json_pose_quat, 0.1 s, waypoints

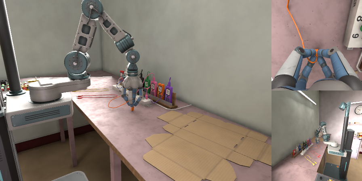R 469 -138 52, 0 0 -100, 70 -72 0, 12, tips 0 -16 158, 15 0 157, 0 15 157, -15 0 158. Base. Camera -42 -921 416, 54 79 -30, 83 -56 1
{"arm": {"position": [0.469, -0.138, 0.052], "rotation": [0.000, -0.926, -0.377, 0.000], "gripper": 0.012, "thumb": [0.000, -0.016, 0.158], "index": [0.015, 0.000, 0.157], "middle": [0.000, 0.015, 0.157], "ring": [-0.015, 0.000, 0.158]}, "base": [0.000, 0.000, 0.000]}

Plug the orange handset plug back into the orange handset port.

{"arm": {"position": [0.469, -0.138, 0.051], "thumb": [0.000, -0.015, 0.157], "index": [0.014, 0.000, 0.157]}, "base": [0.000, 0.000, -0.001]}
